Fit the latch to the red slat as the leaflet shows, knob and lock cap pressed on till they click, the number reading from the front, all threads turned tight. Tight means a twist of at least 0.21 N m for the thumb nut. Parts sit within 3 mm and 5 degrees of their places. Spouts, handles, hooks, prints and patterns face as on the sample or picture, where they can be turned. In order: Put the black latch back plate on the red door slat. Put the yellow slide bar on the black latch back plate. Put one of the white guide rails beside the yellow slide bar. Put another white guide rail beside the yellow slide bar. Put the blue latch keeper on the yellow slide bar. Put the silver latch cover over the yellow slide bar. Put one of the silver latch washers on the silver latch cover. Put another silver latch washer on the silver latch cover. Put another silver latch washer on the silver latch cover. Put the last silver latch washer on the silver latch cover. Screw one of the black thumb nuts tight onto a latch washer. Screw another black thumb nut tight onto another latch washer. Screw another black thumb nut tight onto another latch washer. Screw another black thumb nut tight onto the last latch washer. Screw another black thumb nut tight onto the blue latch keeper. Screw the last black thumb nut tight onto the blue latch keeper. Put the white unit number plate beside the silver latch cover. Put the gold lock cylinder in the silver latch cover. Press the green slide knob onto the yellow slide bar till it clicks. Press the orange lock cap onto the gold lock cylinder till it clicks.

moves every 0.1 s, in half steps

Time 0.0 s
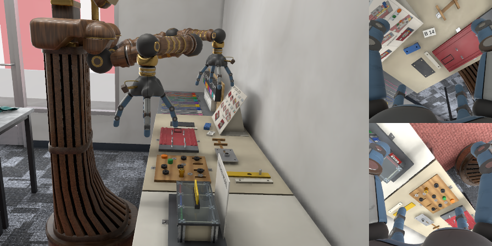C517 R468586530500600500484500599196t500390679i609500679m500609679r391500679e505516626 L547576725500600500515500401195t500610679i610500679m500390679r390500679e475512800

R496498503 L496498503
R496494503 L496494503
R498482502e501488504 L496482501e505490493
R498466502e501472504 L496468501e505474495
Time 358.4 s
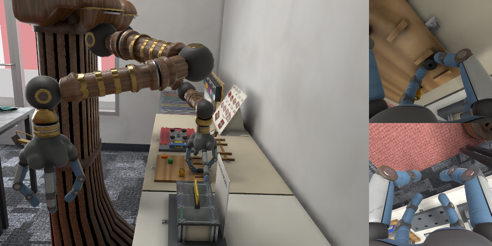C517 R419611433500600500592500538060t500460679i540500679m500540679r460500679e507522481 L525652579501600499599500514028t500523679i645500659m500475679r354500658e503583682

Lt500495500m500506500
Lt500499499m500502499
Lt500496497i499500500m500507496r503500503
Lt500493496i495500504m500511494r507500506
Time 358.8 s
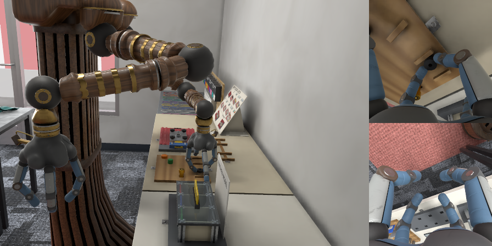C517 R419611433500600500592500538060t500460679i540500679m500540679r460500679e507522481 L525652579501600499599500514025t500522679i642500661m501477678r355500659e503583682

L498498501t500492496i492500507m499511494r508500506
L498492501i493500505r508500506
L498484501i494500504m499511495r508500506
L498480501i495500503r508500505
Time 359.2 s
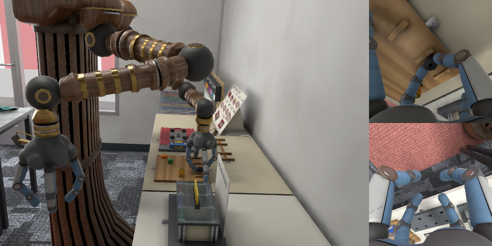C517 R419611433500600500592500538060t500460679i540500679m500540679r460500679e507522481 L525650579501600499599500514024t500522678i632500669m501478678r366500667e504582682

L498480501i492500505r508500505
L491480502i492500505r508500505
L484480500i492500504r508500505
L474486497i495500503r509500505
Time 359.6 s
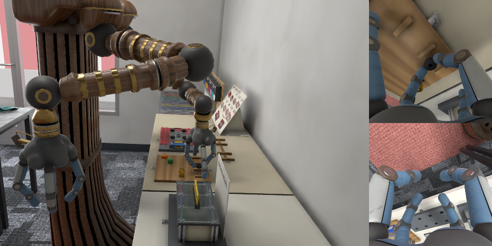C517 R419611433500600500592500538060t500460679i540500679m500540679r460500679e507522481 L523646579501600499599499514024t500522678i623500674m501478678r376500673e504582682

L464492497i496500502r509500504e492512492
L457500497i496500502r507500503
L460508496
L468516496
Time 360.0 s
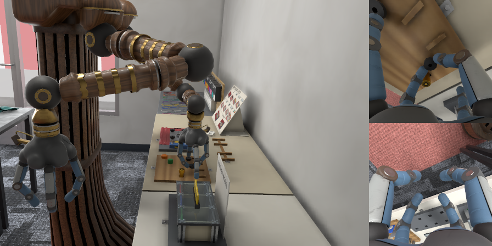C517 R419611433500600500592500538060t500460679i540500679m500540679r460500679e507522481 L516647578501600499599499514024t500522678i619500676m501478678r383500676e502585682

L478520498i497500501
L487522501
L495520503
L497512503
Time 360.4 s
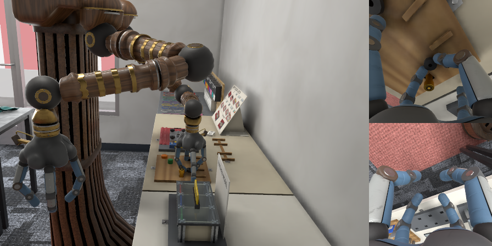C517 R419611433500600500592500538060t500460679i540500679m500540679r460500679e507522481 L513652578501600500599499514024t500522678i616500677m501478678r384500676e500587682

hold
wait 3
Lt500494497i499500500m499508496
L500496502t500498499i499500500m500503499
L500498502t500501500i501500500m500499500
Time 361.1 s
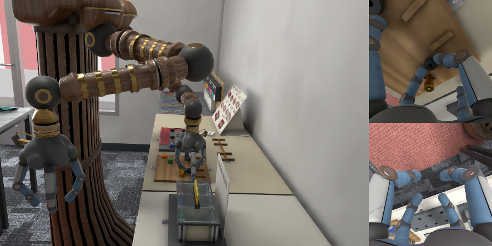C517 R419611433500600500592500538060t500460679i540500679m500540679r460500679e507522481 L513652578501600499599500514025t500522678i615500677m501477679r384500676e500587682

Lt500501500i501500500m500499500
Lt500502500m500498500
L498496501t500502500m500498500
Lt500506500i505500497m500495500r495500498
